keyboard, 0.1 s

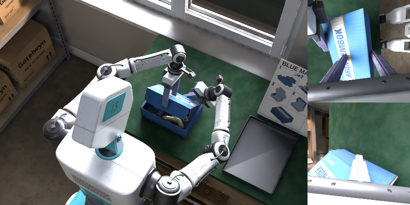R 92 1764 1115, -61 71 36, 61 71 -36, 0. L 15 1654 1041, -14 96 -23, -50 -27 -82, 78. Base. Camera 2549, -3 85 53, 100 3 0

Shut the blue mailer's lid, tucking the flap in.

L> a1 f2 s1 i1 l1 x1
